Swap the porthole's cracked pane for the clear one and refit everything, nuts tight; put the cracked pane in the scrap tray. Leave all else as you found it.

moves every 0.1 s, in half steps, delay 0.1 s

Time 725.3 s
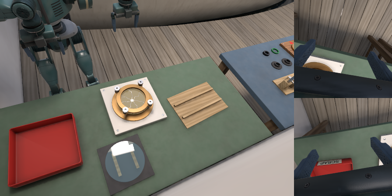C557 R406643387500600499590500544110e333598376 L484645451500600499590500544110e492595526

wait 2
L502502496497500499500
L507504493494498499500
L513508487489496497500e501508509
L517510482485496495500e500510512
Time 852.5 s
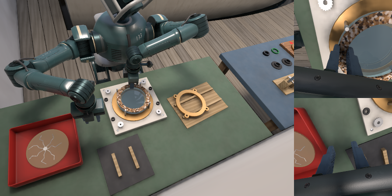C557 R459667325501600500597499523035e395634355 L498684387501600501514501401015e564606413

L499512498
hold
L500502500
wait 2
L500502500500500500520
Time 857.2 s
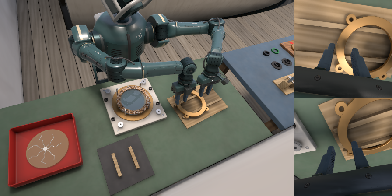C557 R562683363511596475592499539035e482634368 L596684379512596476408501461035e611637464

R501510497 L500510500
R502520496 L503520501
R504534495498502501500 L504534500500502500500
R504542495 L505542497
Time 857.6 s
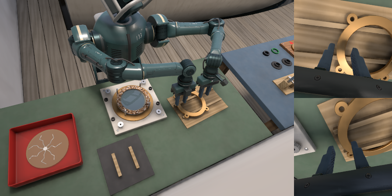C557 R563686362511596475592499539035e482635368 L596686380512596476408502461035e611638465

R502540496 L503540498
R501532497 L502532499
R502520499 L500520500
R500512500 L500512500
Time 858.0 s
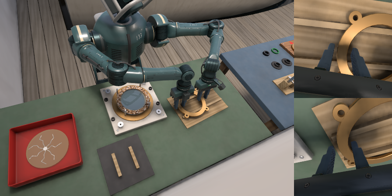C557 R563693362511596474592500538035e483639368 L596694379511596476407501462035e611641465

R500506500
hold
hold
hold
R498500501500500500476 L500500500500500500476
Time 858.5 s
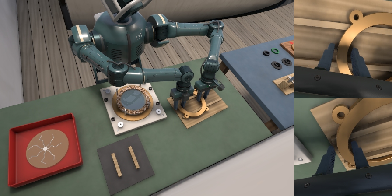C557 R563694362511596474592500538035e483640367 L596695379511596476407501462035e612641465

hold
R498498501
L499500498
R499494498 L500496500
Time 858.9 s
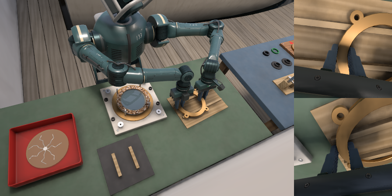C557 R563694362511596475592500538022e483639367 L596695379511596475408501462023e612641465

R496486498 L496488500
R486472497 L486474500
R469458496 L468458498
R449446494 L447446498e492468484
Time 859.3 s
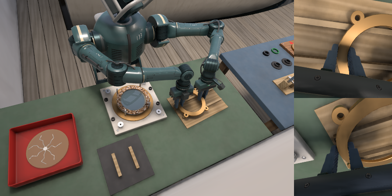C557 R561691362510596474593500538022e482638367 L595692379512596476408501460022e611640464

R433440495 L431442498
R423436494 L421438497
R421438495 L418440497
R414446494 L414450497
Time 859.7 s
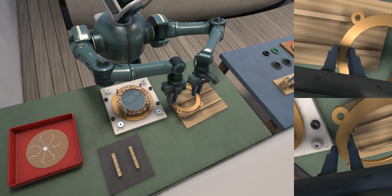C557 R548680361511596475592500538022e471631360 L581681378513596476408502460022e609634459

R407458494e414468471 L406462497
R400476494 L398480495
R391488492500498500500 L389492496
R385496494 L385498496e462460434
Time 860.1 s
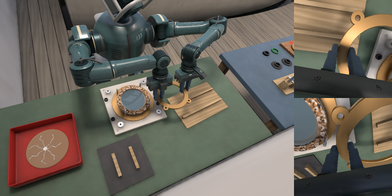C557 R528674361511596475592500538022e453625354 L562674378513596476409502460022e605626449

R385498494 L385500496499506503500e453460432
R385498494 L383500497e447462429
R387498493 L385500496e438468428
R387498493 L385500496e432470429
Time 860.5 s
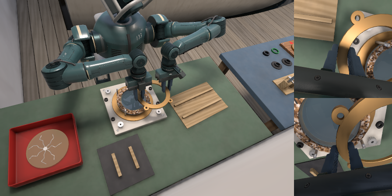C557 R505674360511596475592500539022e431626349 L539675377513596476409502459022e596618434

R393498494 L390500498e429474436
R416498493 L415500499
R443498495 L442500501501506502500
R472496496497500499500 L471498499
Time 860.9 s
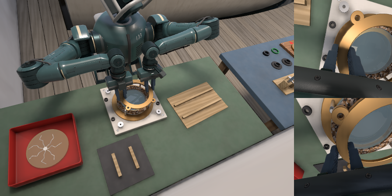C557 R485675359511596476592499539022e410629351 L520675376513596476409502459022e582612421

L488498500
hold
hold
R502498496 L501500502
R504502495 L503502501
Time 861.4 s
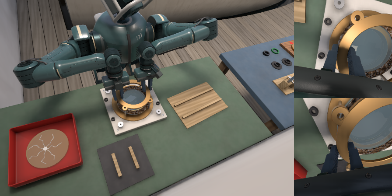C557 R483675359511596475592500539022e406630352 L518675376513596476409502459022e579611419

R505506497 L503506501
R502508496 L503508501
R502510496 L501508502
R501510497 L501510502
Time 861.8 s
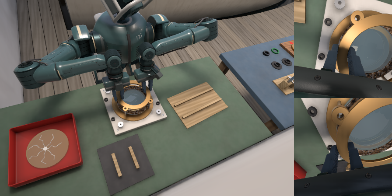C557 R483676359511596475592500539022e406631352 L518677375513596476409502459022e579612418

R501510497 L498510501
R501510497 L498510501
R501510497 L498510501
R501510497 L499510503
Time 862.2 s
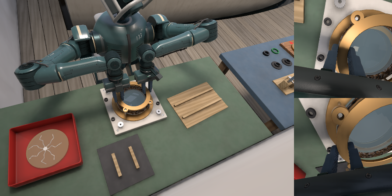C557 R483679359511596475592500539022e406632351 L518679375513596476409502459022e579613418

R501508497 L499508503
R501508497 L499508503
R501510497 L500510500
R501510497 L500510500
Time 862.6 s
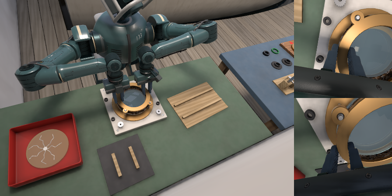C557 R483681359511596475592500539022e406633351 L518682376513596476409502459022e579614417

R501510497 L500510500
R501508497 L498510501
R501510497 L498510501
R501508497 L499510503
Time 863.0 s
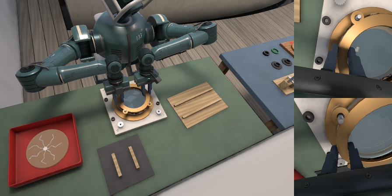C557 R483684359511596475592500539022e406635351 L518684375513596476409502460022e579615416

R501504497
hold
L501504502501504502500
hold
R500500500500500500500 L500500500500500500500
hold
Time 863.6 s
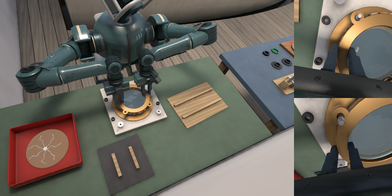C557 R483685359511596475592500539022e406635350 L518685375513596475409502459022e579615416

hold
hold
L500500500500500500500
hold
hold
hold
L500500500500500500500
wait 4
R500500500500500500513 L500500500500502500513
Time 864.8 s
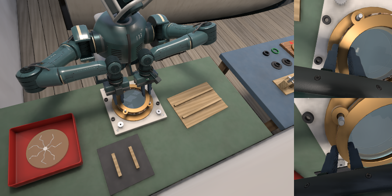C557 R483685359511596475592500539022e406635350 L518685376514596476409503458022e578615416

R501502497 L500502500501506502500
L500504500499506503500
L500502500499504503500
R500494500 L500494500
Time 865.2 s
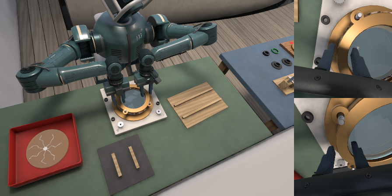C557 R483685358511596475592500539035e406635350 L518686376512596475408502461035e579616416

R500482500 L500482500
R499466503500498500500 L504464500502496499500
R497450511504492502500 L512448500503488501500
R489446528513478506500 L525448499505470504500
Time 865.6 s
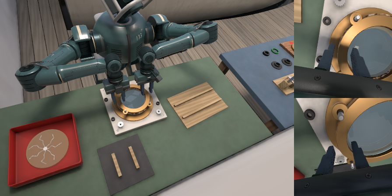C557 R483680359511596475592500540035e406634351 L519680376512596476409502459035e580615417

R480462555526460515500 L548464498510444508500
R473480566532452520500 L567482498515420512500
R476494560527456521500 L579496498517404516500e531502530
R484498538517470516500 L581500497513398518500
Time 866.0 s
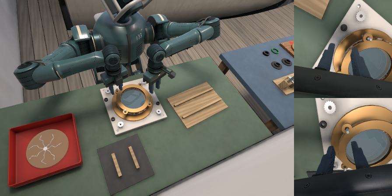C557 R479673369505600495578499563035e406632351 L529674375514598489435501424035e583613422

R493500519509486506500 L580500495509398518500
R499500506504496502500 L570500494504410518500
L549502495501434513500
L529502498500460507500
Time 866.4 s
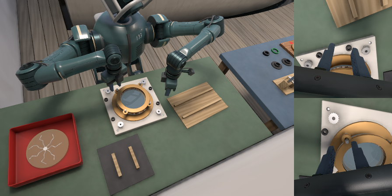C557 R478673373500600501571499571035e407632351 L544674375503600501497501400035e591615430

L513500499
hold
hold
L497500499500500500500
hold
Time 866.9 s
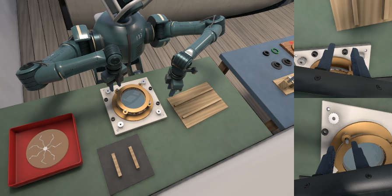C557 R478673373500600501571499571035e408632351 L547674374501600501508501400035e593616432

L500500500
B500498500
B500492500
B500484500
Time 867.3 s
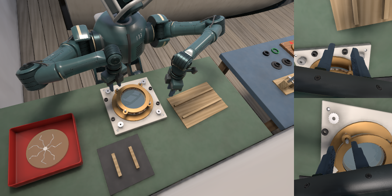C557 R478673373500600501571499570035e407632351 L546674374501600501508500400035e593616432

B500476500
B500473500
B500475499
R500500500 B500481499
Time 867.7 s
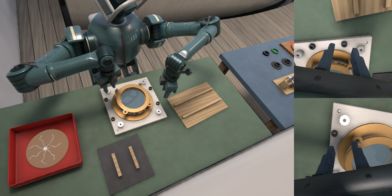C557 R470673370500600501571499570035e400632347 L538674371501600501508501400035e585616429

B500490500
hold
hold
hold
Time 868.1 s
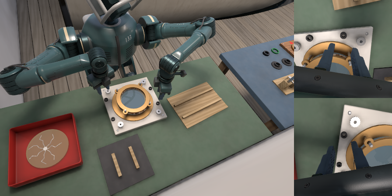C557 R465673367500600501571499570035e394632345 L533674369501600501508501400035e580616427

hold
hold
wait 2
L500502500
R500506500 L499516498
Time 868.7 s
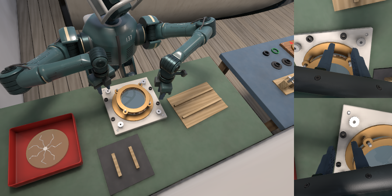C557 R465673368500600501571499570035e395632345 L534674369501600501508501400035e581616427

R500516500 L499532498
R502532499 L498542497
R502542499 L499542498
R500540500 L499530498
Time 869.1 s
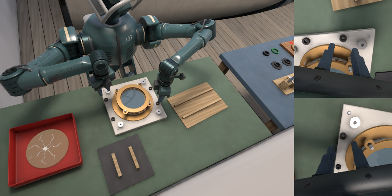C557 R465678368500600501571499570035e395634345 L533680368501600501508501400035e581618425

R500530500
R500516500
hold
hold
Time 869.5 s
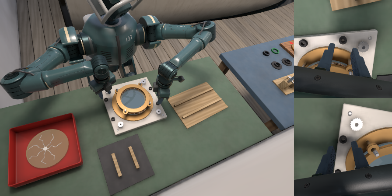C557 R465683367500600501571499570035e395637344 L533683368501600501508501400035e581619425

hold
R500508500500500500496 L500508500500500500496
R500520500 L501520502
R500534500 L501536502
R499544498 L503542501
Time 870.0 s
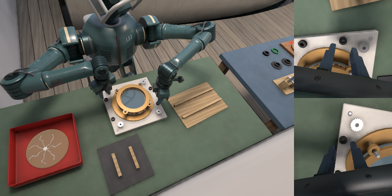C557 R465685368500600501571499570031e395638344 L533685369501600501508501400031e582620424

R501542497 L501542502
R500536500e496514498 L501536502
R500522500e497504499 L500524500
R500514500 L500514500
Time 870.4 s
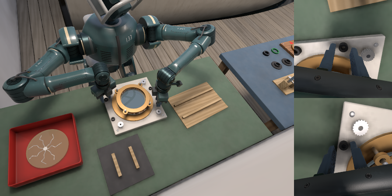C557 R465693367500600501571499570031e394642343 L534693369501600501508501400031e583623423

hold
L500502500
R500500500
hold
R500500500500500500481 L500500500500500500481
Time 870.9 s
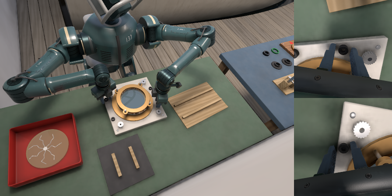C557 R465695367500600501571499570031e394643343 L534695369501600501508501400031e583624422

hold
R503498501 L502500499
hold
L502498499
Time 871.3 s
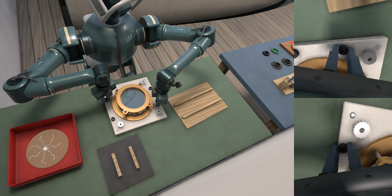C557 R465695367500600501571499570018e394643343 L534695369501600501508501400018e583624422

R500494500 L500492500500500500492
R500484500500500500492 L500480500
R500460500 L500454500
R501438502 L500430500500498500500
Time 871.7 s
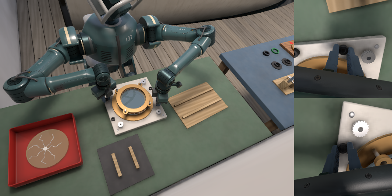C557 R465693367500600501571499570018e395642343 L534693369501600501508501400018e583624423

R505420504500502500500 L492414495500490500500
R514414508500506500500 L484414489500476500500e473456502
R535426518500518500500e543446504 L464430476500448500500
R553446528501528502500e562446501 L446452466500424500500
